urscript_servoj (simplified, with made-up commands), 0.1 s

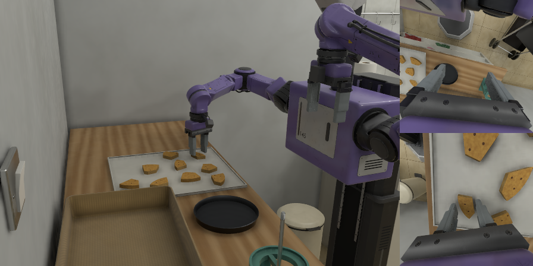R joints 143 84 36 126 60 104 -100, 395 -344 36, 0 0 -100, 96 30 0, 43. L joints 156 61 79 125 91 140 -164, 260 200 318, 0 0 -100, 0 100 0, 94. Torso joints 687. Base. Camera 866 954 566, -33 -89 -32, -94 34 1
right: servoj([2.4877, 1.4699, 0.6313, 2.1974, 1.0493, 1.8137, -1.7537])
right: rq_move(138)
left: servoj([2.7310, 1.0595, 1.3802, 2.1758, 1.5802, 2.4516, -2.8550])
left: rq_move(0)
set_torso([0.687])
set_base([0.000, 0.000, 0.0000])

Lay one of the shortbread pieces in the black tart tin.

right: servoj([2.4714, 1.4684, 0.6226, 2.1976, 1.0474, 1.7861, -1.7402])
